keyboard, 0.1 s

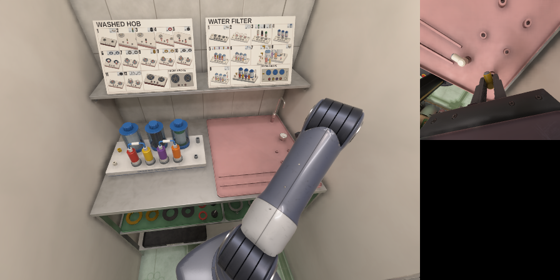R 460 667 508, 0 100 0, 56 0 83, 17. Base. Camera 738, 0 70 71, 100 0 0

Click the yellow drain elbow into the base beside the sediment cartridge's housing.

> a16 r11 w3 q1 x8
